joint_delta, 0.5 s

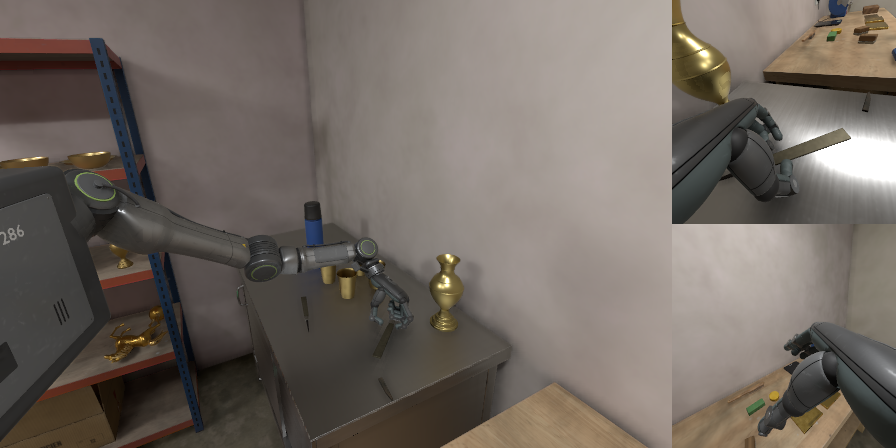R joints 20 90 132 46 -58 106, 607 -425 501, 61 44 -66, 76 -57 33, 114, tips 18 -13 147, 25 124 148, 5 125 149, -15 125 145, -33 123 122. L joints 41 34 40 72 -76 -44, 733 419 13, -21 -35 -91, -86 50 1, 21, tips 20 -29 128, 20 -83 129, 8 -52 88, -12 -48 78, -26 -47 71. Torso joints 874. Camera 527 -390 653, 7 94 -34, 99 -10 -5

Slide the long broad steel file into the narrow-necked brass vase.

L506493465501513473501t500501500i500500500m499500499r500500500l500500500
